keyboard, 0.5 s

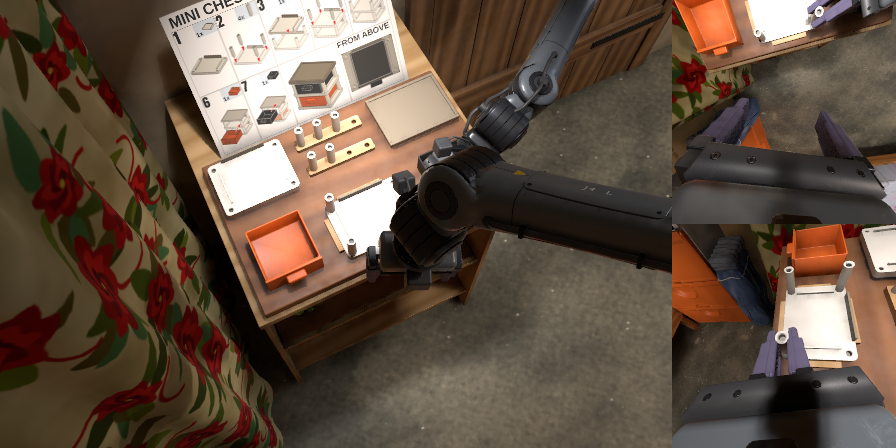R 75 1051 489, -65 60 -46, -57 0 82, 15. L 46 891 322, -7 99 11, 100 7 2, 94. Base. Camera 1887, -6 91 41, 100 7 0

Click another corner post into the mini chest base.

R> d1 f18 w1 x15
